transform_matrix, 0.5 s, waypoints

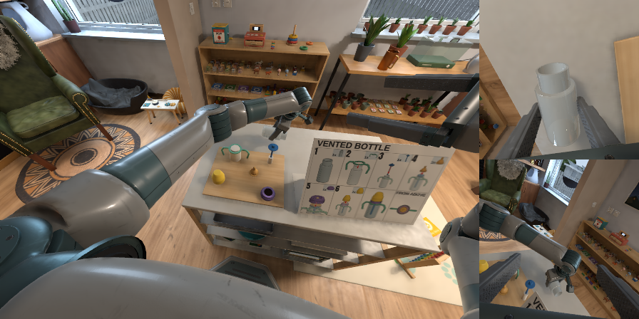R 511 -183 433, 62 71 -32, 78 -56 27, 128. L 785 9 61, 28 27 -92, -96 9 -27, 59. Base. Camera 130 17 621, 61 16 -78, 25 -97 0
right matrix: -0.010 0.781 0.624 0.511 0.416 -0.564 0.713 -0.183 0.909 0.266 -0.319 0.433; gripper: 0.128
left matrix: -0.008 -0.960 0.280 0.785 -0.959 0.086 0.268 0.009 -0.282 -0.266 -0.922 0.061; gripper: 0.059
base: 0.000 0.000 0.000

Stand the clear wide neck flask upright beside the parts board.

right matrix: -0.011 0.781 0.625 0.511 0.416 -0.565 0.713 -0.182 0.909 0.268 -0.318 0.434
left matrix: 0.075 -0.921 0.382 0.774 -0.997 -0.081 -0.001 0.055 0.031 -0.380 -0.924 0.098; gripper: 0.049
